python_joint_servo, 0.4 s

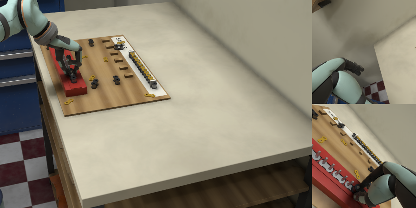R joints -27 64 24 128 63 -78 72, 341 -489 874, 2 -1 -100, 89 -45 2, 2, tips 12 28 105, 13 49 106, 5 37 56. L joints 131 36 -82 95 121 -102 119, 466 -56 1175, 0 0 -100, -100 0 0, 81, tips 13 10 103, 18 -89 104, 3 -90 105. Torso joints 227. Camera -212 -1378 1426, 59 60 -54, 73 -69 4
right.servo_j([-0.467, 1.121, 0.427, 2.237, 1.092, -1.370, 1.255])
right.gripper.move(0.002)
right.move_thumb(0.012, 0.028, 0.105)
right.move_index(0.013, 0.049, 0.106)
right.move_middle(0.005, 0.037, 0.056)
left.servo_j([2.294, 0.634, -1.438, 1.653, 2.104, -1.783, 2.079])
left.gripper.move(0.081)
left.move_thumb(0.013, 0.010, 0.103)
left.move_index(0.018, -0.089, 0.104)
left.move_middle(0.003, -0.090, 0.105)
torso.move(0.227)

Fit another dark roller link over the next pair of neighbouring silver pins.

right.servo_j([-0.460, 1.168, 0.468, 2.248, 1.152, -1.450, 1.355])
right.gripper.move(0.013)
right.move_thumb(0.012, 0.021, 0.105)
right.move_index(0.012, 0.056, 0.106)
right.move_middle(0.005, 0.037, 0.058)
